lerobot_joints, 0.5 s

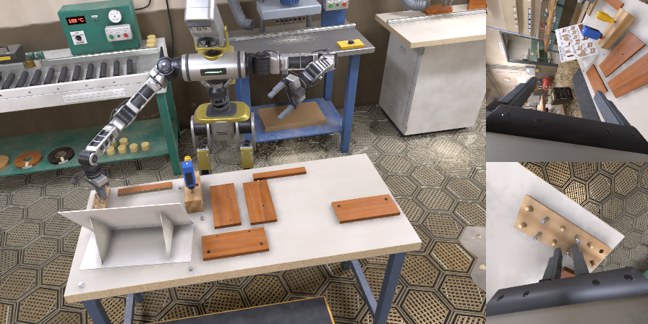R joints 47 42 -25 44 47 -88 -158, 501 -507 41, 0 0 -100, -61 -79 0, 20. L joints 91 90 -75 114 133 -44 50, 451 268 420, 58 -73 -36, -20 30 -93, 110. Torso joints 462. Base. Camera 1779 211 1194, -79 -5 -62, -1 100 -7
{"right_j1.pos": 47.0, "right_j2.pos": 42.4, "right_j3.pos": -25.3, "right_j4.pos": 43.9, "right_j5.pos": 46.9, "right_j6.pos": -87.5, "right_j7.pos": -157.9, "right_grip.pos": 18, "left_j1.pos": 91.3, "left_j2.pos": 89.9, "left_j3.pos": -75.2, "left_j4.pos": 114.2, "left_j5.pos": 132.9, "left_j6.pos": -44.3, "left_j7.pos": 50.5, "left_grip.pos": 100, "t1.pos": 461.9, "forward.pos": 0.0, "left.pos": 0.0, "turn_left.pos": 0.0}

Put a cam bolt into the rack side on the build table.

{"right_j1.pos": 46.7, "right_j2.pos": 42.7, "right_j3.pos": -25.2, "right_j4.pos": 44.7, "right_j5.pos": 47.1, "right_j6.pos": -87.8, "right_j7.pos": -158.1, "right_grip.pos": 0, "left_j1.pos": 91.3, "left_j2.pos": 89.9, "left_j3.pos": -75.2, "left_j4.pos": 114.2, "left_j5.pos": 132.9, "left_j6.pos": -44.3, "left_j7.pos": 50.5, "left_grip.pos": 100, "t1.pos": 461.9, "forward.pos": 0.1, "left.pos": 0.0, "turn_left.pos": 0.0}
